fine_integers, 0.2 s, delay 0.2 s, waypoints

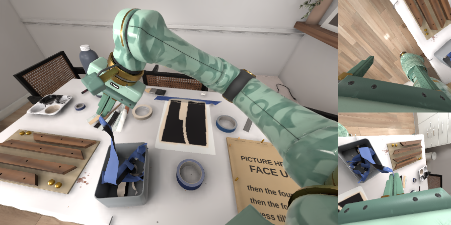R 490 -14 1033, 26 52 -81, 50 65 58, 1. L 386 432 1091, 0 0 -100, 0 -100 0, 110. Base. Head -29 44. Camera 185 -39 1271, 63 -35 -69, -48 -88 0
48978,-1417,103284,8847,27642,9202,144,38589,43243,109090,-31402,2,-10,11000,0,0,0,-4984,7639

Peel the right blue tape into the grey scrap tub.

48068,-1880,94521,8736,29150,4925,3,38571,43243,109066,-31417,-8,18,11000,-4,-3,-3,-4986,7639
